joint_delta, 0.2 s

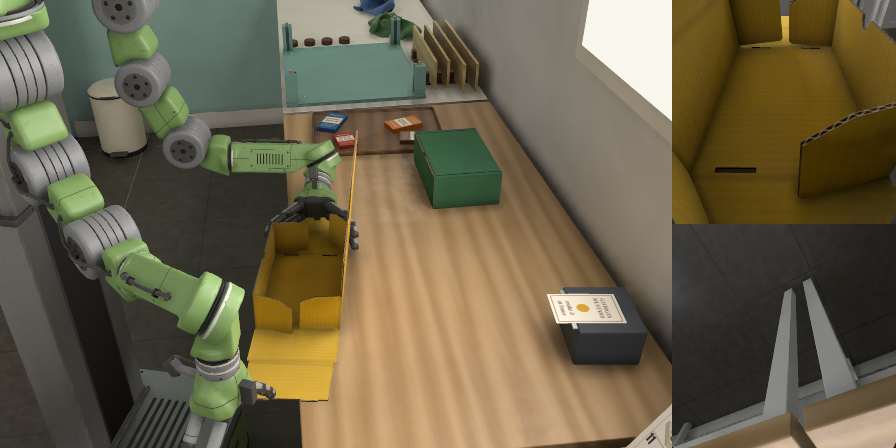R joints 35 8 43 53 130 130 18, 475 -486 887, -2 -4 -100, 19 98 -5, 126, tips 18 -101 127, 18 103 128, -18 102 129, -18 -103 129. L joints 10 1 12 75 112 -113 33, 484 21 902, 11 -96 -26, -99 -11 -1, 126, tips 19 88 137, 18 -91 135, -18 -89 137, -18 89 137. Torso joints 754. Base. Camera 790 -1115 1711, -18 82 -55, 98 19 -3

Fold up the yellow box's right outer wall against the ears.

R502503487506511480515500t500500500i500500501m500500500r500500500 L500501499499501499499500t500497502i500504502m500504502r500496502 B500500500
